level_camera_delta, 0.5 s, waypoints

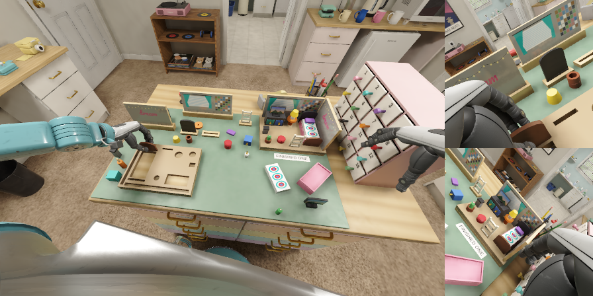R 377 328 195, 0 100 0, -10 0 100, 96, tips 15 -12 123, 21 106 124, 4 106 125. L -271 465 352, 27 96 1, -11 5 -99, 15, tips 15 -32 124, 24 -62 125, 6 -62 125. Base. Head 14 54. Camera 525, 0 81 59, 100 0 0

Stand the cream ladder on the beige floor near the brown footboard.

R500500500 L524447510500500502501t500500501i500500500m500500500
